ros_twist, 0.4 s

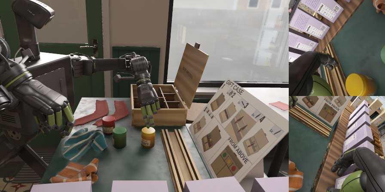R 321 -264 1050, -1 1 -100, 97 26 0, 28, tips 15 25 124, 24 69 125, 6 69 125, -10 40 66, -22 39 59. L 464 101 929, 24 10 -96, -38 92 0, 86, tips 15 4 124, 24 -97 125, 6 -98 125, -10 -40 66, -21 -39 60. Base. Camera 666 -646 1347, -27 88 -38, 95 30 4

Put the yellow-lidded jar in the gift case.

right_twist: {linear: {x: 0.000, y: 0.000, z: 0.000}, angular: {x: 0.00, y: 0.00, z: 0.00}}
right_gripper: {position: 0.028}
right_thumb: {thumb_x: 0.000, thumb_y: 0.000, thumb_z: 0.000}
right_index: {index_x: 0.000, index_y: 0.000, index_z: 0.000}
right_middle: {middle_x: 0.000, middle_y: 0.000, middle_z: 0.000}
right_ring: {ring_x: 0.000, ring_y: 0.000, ring_z: 0.000}
right_little: {little_x: 0.000, little_y: 0.000, little_z: 0.000}
left_twist: {linear: {x: 0.000, y: 0.001, z: -0.044}, angular: {x: 0.00, y: 0.00, z: 0.00}}
left_gripper: {position: 0.075}
left_thumb: {thumb_x: 0.000, thumb_y: -0.011, thumb_z: 0.000}
left_index: {index_x: 0.000, index_y: 0.013, index_z: 0.000}
left_middle: {middle_x: -0.001, middle_y: 0.011, middle_z: 0.000}
left_ring: {ring_x: 0.000, ring_y: 0.000, ring_z: 0.000}
left_little: {little_x: 0.000, little_y: 0.000, little_z: 0.000}
cmd_vel: {linear: {x: 0.000, y: 0.000}, angular: {z: 0.000}}
